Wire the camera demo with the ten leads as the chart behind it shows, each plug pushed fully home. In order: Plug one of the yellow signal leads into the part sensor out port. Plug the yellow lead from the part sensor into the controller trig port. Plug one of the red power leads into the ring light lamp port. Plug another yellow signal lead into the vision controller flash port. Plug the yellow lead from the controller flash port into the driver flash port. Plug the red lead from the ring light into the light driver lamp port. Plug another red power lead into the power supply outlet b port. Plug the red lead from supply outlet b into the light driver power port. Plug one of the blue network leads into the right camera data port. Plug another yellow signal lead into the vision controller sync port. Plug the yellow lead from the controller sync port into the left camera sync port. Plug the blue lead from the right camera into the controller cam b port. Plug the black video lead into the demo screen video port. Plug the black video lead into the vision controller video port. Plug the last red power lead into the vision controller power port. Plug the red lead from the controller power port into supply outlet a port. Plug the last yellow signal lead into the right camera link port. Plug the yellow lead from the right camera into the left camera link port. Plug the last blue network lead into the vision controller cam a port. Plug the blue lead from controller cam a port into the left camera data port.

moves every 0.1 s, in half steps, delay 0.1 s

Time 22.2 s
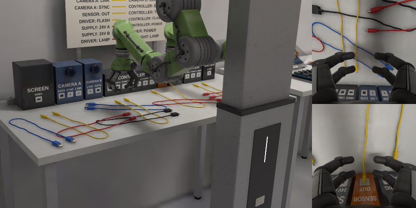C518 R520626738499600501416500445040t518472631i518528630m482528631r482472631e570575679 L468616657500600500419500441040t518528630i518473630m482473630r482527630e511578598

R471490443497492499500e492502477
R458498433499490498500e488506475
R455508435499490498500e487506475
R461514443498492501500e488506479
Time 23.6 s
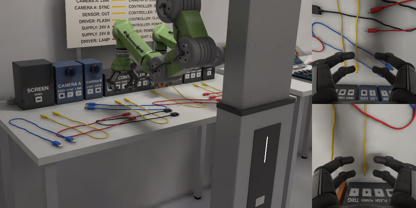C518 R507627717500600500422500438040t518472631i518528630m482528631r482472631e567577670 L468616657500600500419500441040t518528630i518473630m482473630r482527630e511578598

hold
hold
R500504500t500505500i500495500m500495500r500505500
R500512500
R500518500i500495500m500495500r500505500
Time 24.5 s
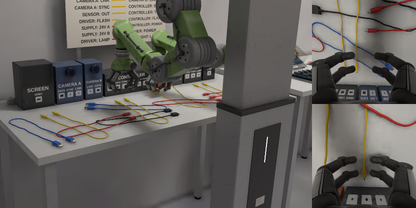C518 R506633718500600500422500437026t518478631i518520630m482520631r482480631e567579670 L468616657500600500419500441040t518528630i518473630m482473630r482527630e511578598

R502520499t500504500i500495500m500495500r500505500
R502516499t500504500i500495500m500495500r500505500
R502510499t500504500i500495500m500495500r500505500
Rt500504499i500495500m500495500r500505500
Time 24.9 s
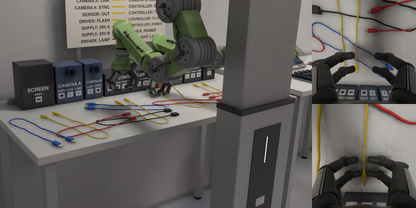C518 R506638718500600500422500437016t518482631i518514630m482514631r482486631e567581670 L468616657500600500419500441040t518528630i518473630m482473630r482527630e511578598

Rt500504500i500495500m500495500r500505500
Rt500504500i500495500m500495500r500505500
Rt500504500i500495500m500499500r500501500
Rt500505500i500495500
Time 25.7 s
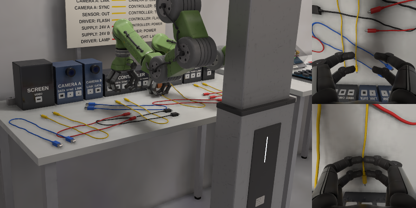C518 R506638718500600500422500437000t518491632i518506632m482511630r482489631e567581670 L468616657500600500419500441040t518528630i518473630m482473630r482527630e511578598

R501504497t500507495i500490493m500490495r500510495
Rt500510492i500484489m500485492r500515492
hold
R502494499t500508495i500488493m500491495r500510495
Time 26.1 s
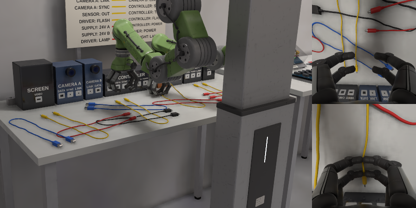C518 R506638718500600500422500437000t518492631i518505631m482508629r482491629e567581670 L468616657500600500419500441040t518528630i518473630m482473630r482527630e511578598

R502486499i500488492m500490495r500511495
R502468499i500487492m500489494r500512494
R501456497t500506496i500490494m500492496r500508496
R501458497i500491494m500493496
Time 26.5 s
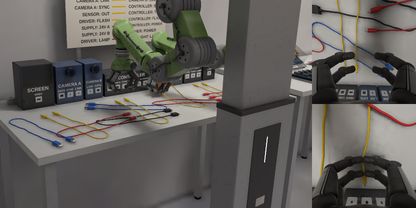C518 R506633718500600500422500437000t518491631i518505631m482508630r482492630e567579670 L468616657500600500419500441040t518528630i518473630m482473630r482527630e511578598

R502466499i500492495m500493497r500507497
R502480499
hold
R502500499498500501500m500493496r500507496
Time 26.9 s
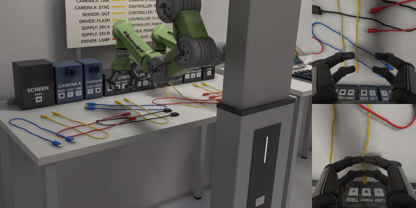C518 R506628718500600500422500437000t518491631i518505631m482508631r482491631e567577671 L468616657500600500419500441040t518528630i518473630m482473630r482527630e511578598

hold
R502498499
R503498501
R510494507500506500500
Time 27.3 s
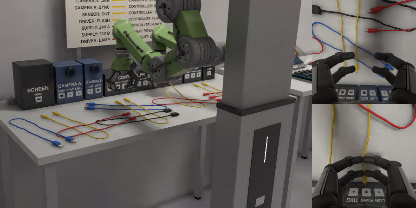C518 R506628718500600499422499437000t518491631i518505631m482508631r482491631e567576671 L468616657500600500419500441040t518528630i518473630m482473630r482527630e511578598

R517490514500512500500
R518492525502514499500
R514498531503514501500
R503506531
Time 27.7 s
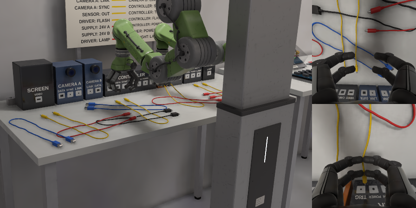C518 R509627722500600500417500444000t518491631i518505631m482508631r482491631e567576672 L468616657500600500419500441040t518528630i518473630m482473630r482527630e511578598

R494510525
R491510515500502500500i500491494m500492495r500508495
R494504507t500507495i500489493m500491494r500509494
R499500503t500506497i500491495m500493496r500507496
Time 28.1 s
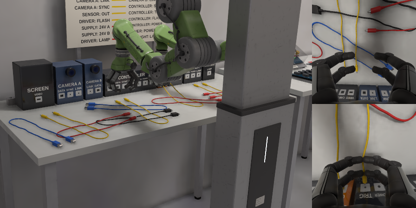C518 R508629727499600500416500446000t518491631i518505631m482508630r482491630e566575675 L468616658500600500419500441040t518528630i518473630m482473630r482527630e511578598

hold
hold
Rt500506496
hold
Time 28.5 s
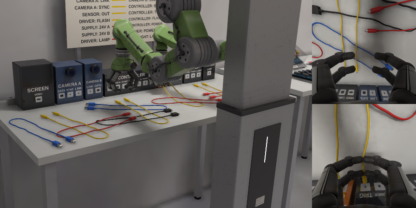C518 R508629727499600500416500446000t519491631i518505631m482508630r482491630e565575676 L468616657500600500419500441040t518528630i518473630m482473630r482527630e511578598

hold
R500498500
R501498502
R499500503502498499500
R496500506
R494498507
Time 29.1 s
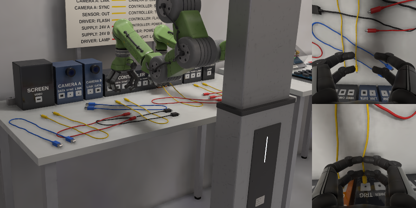C518 R507629728500600501416500446000t519491631i518505631m482508630r482491630e565575676 L468616657500600500419500441040t518528630i518473630m482473630r482527630e511578598

R495498509501500502500
R495498509
R494498511
R492496512t500507495i500490493m500492495r500509495
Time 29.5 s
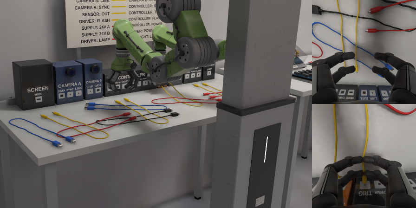C518 R506629730499600501416500445000t519491631i518505631m482508630r482491630e564575677 L468616657500600500419500441040t518528630i518473630m482473630r482527630e511578598

R492496512t500508495i500488493m500490494r500510494
R491494513t500509494i500487491m500488493r500512493
R490492516t500510493i500485490m500487492r500513492
R490490516t500511493i500484489m500486491r500515491
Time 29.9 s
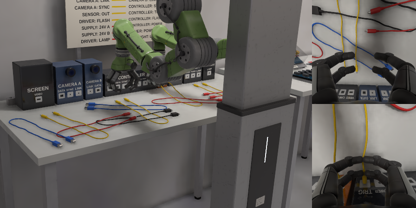C518 R505629731500600501416500445000t519492631i518505631m482508630r482491630e562574679 L468616657500600500419500441040t518528630i518473630m482473630r482527630e511578598

R494494511t500511492m500485490r500515490
R497494508
R499496503
R500498500
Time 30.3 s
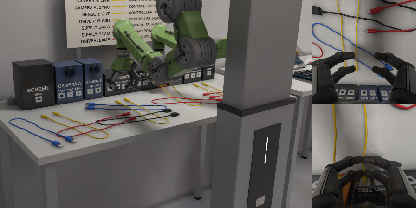C518 R505629732499600501416500445000t518492631i518505631m482508630r482491630e562574680 L468616657500600500419500441040t518528630i518473630m482473630r482527630e511578598

R503498497
R503498497i500483489
Rt500510493i500485490m500487492r500513492
Rt500509494i500487492m500489493r500512493
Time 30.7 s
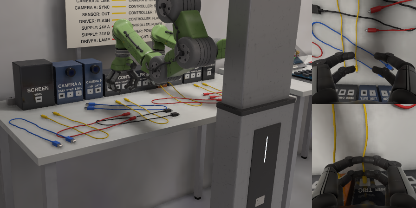C518 R505629732499600501416500446000t518492631i518505631m482508630r482491630e562574679 L468616658500600500419500441040t518528630i518473630m482473630r482527630e511578598

Rt500506496i500491495m500493496r500507496
Rt500505496i500492495
Rt500500498i500499497m500499498r500501498
Rt500489500i500513499m500511500r500489500
Rt500482501i500522500m500518501r500482501
Rt500482501i500521500m500518501r500482501
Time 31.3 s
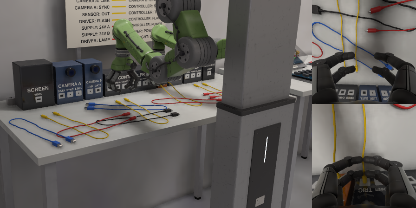C518 R505629731499600501416500446003t518489631i518508630m482510630r482489630e562574679 L468616657500600500419500441040t518528630i518473630m482473630r482527630e511578598

Rt500490500i500513500r500489500
hold
hold
Rt500501499
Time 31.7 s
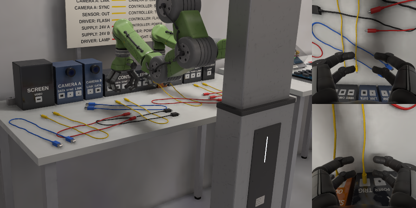C518 R505629731499600501416500446040t518471631i518527630m482528631r482472630e562574679 L468616657500600500419500441040t518528630i518473630m482473630r482527630e511578598

Rt500501499
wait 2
R503498497
hold
R504496494
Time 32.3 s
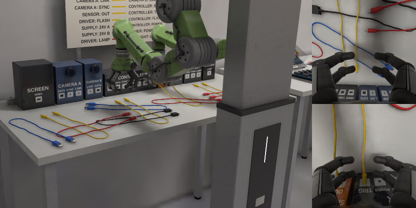C518 R505629731499600501416500446040t518472630i518528630m482528631r482472630e563574678 L468616657500600500419500441040t518528630i518473630m482473630r482527630e511578598

R506490493
R508482490
R517474485500496500500
R532474483499486498500
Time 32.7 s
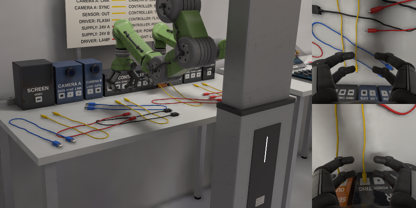C518 R506626729499600501416500445040t518472630i518528630m482528631r482472630e564574677 L468616657500600500419500441040t518528630i518473630m482473630r482527630e511578598

R553480487499468498500
R577488491497448499500
R594496494497434499500
R603500499499426498500
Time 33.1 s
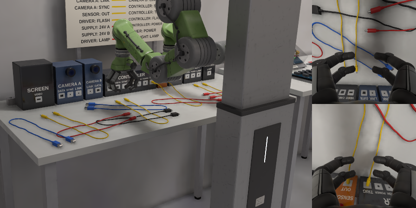C518 R519623727499600501436500423040t518472630i518528630m482528631r482472630e571576673 L468616657501600500419500441040t518528630i518473630m482473630r482527630e511578598

R607502499499422498500
R607502499499422498500
R607502499499422498500
R605502498499422498500e543510469
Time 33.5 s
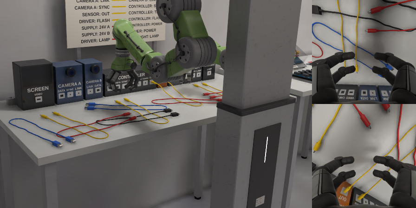C518 R542623727499600500488500401040t518472630i518528630m482528631r482472630e583581667 L468616657500600500419500441040t518528630i518473630m482473630r482527630e511578598

R602504497501426497500e540498466
R597506495501432497500e533500467
R583512495499450498500
R566516494499468498500
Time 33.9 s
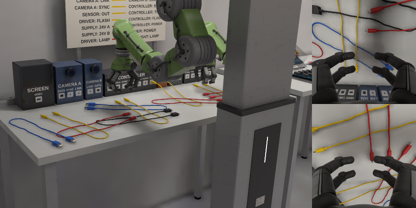C518 R564624727499600500540501408040t518472630i518528630m482528631r482472630e592583659 L468616657500600500419500441040t518528630i518473630m482473630r482527630e511577598

R544514495501484497500
R524512495
R512506497
hold
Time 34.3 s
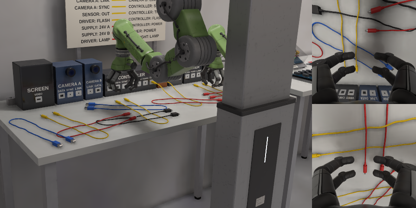C518 R572627726499600500549500413040t518472630i518528630m482528631r482472630e595586656 L468616658500600500419500441040t518528630i518473630m482473630r482527630e511577598

hold
hold
R499504498500502500500t500505500i500495500m500495500r500505500
R499512498
R500522496500504500500i500495500m500495500r500505500
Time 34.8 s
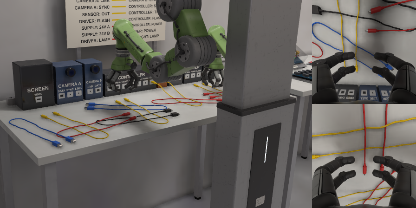C518 R572628726500600500548500412035t518475630i518526630m482526631r482474630e595586656 L468616657500600500419500441040t518528630i518473630m482473630r482527630e511577598

R499528494500506500500t500502500i500495500m500495500r500505500
R497528495500506500500i500495500m500495500r500505500
R498526496t500502500i500495500m500495500r500505500
R501524497t500503500i500495500m500495500r500505500
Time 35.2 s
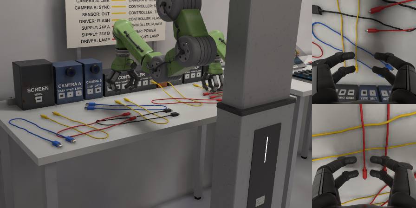C518 R571634725500600499545499411026t518478630i518520630m482520631r482480630e595588655 L468616657500600500419500441040t518528630i518473630m482473630r482527630e511577598

R501520497t500504500i500495500m500495500r500505500
R501512497t500504500i500495500m500495500r500505500
R501506497t500504500i500495500m500495500r500505500
Rt500504500i500495500m500495500r500505500
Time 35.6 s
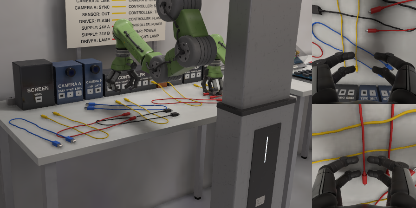C518 R571638725500600499545500411016t518482631i518514630m482514631r482486630e596590654 L468616657500600500419500441040t518528630i518473630m482473630r482527630e511577598

Rt500504500i500495500m500495500r500505500
Rt500504500i500495500m500495500r500505500
Rt500504500i500495500m500499500r500500501
Rt500504500i500495500r500499500
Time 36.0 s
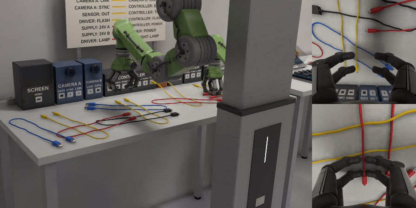C518 R572638725500600500545500411005t518487631i518508631m482510631r482490631e596590654 L468616657500600500419500441040t518528630i518473630m482473630r482527630e511577598

Rt500505500i500495500
Rt500505500i500495500
Rt500505500i500494500
Rt500502498i500496497m500496498r500504498
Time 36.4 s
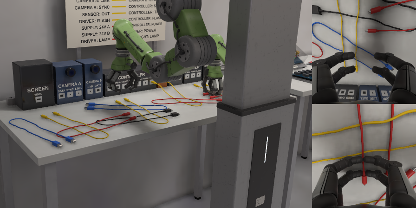C518 R572638725500600500545500411000t519491632i518506632m482510631r482489631e596590654 L468616657500600500419500441040t518528630i518473630m482473630r482527630e511577598

R501502497t500506495i500489493m500490495r500510495
R501496497t500510493i500484489m500485491r500516491
R500486500i500485490m500487492r500514492
R500470500t500506496i500490494m500492495r500509495
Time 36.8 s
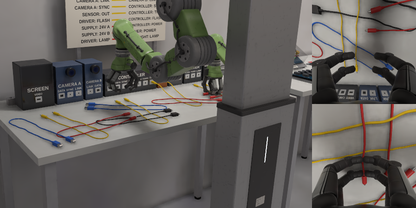C518 R571637725500600500545500411000t519491631i518505631m482508630r482491630e596590654 L468616658500600500419500441040t518528630i518473630m482473630r482527630e511577598

R501456497t500505497i500492496m500494497r500507497
R501456497
R501466497i500491495m500492496r500508496
R502482499i500492495m500493496r500507496
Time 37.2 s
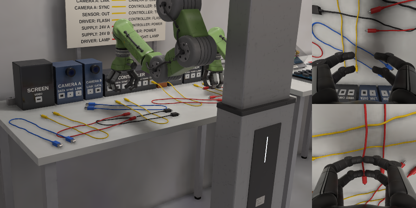C518 R571629725500600500545500411000t519491631i518505631m482508630r482491631e595587655 L468616657500600500419500441040t518528630i518473630m482473630r482527630e511577598

hold
hold
hold
R499498498
R501494502500504500500
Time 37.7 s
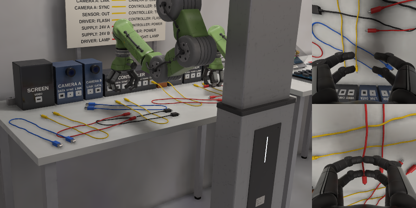C518 R572628725500600500545500411000t519491631i518505631m482508630r482491631e595586655 L468616658500600500419500441040t518528630i518473630m482473630r482527630e511577598

R507488510500512500500
R513478525500522500500
R518466540500534500500
R523458555500544500500
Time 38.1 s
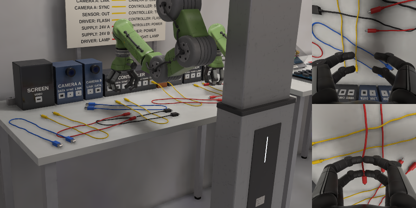C518 R573625728500600499537499407000t519491631i518505631m482508630r482491631e595584658 L468616657500600500419500441040t518528630i518473630m482473630r482527630e511577598

R526456567502552499500
R529462573502558499500t500506496i500491494m500492495r500508495
R531472576502560499500t500507495i500489493m500490494r500510494
R531482578502562499500t500508495i500488493m500489494r500511494
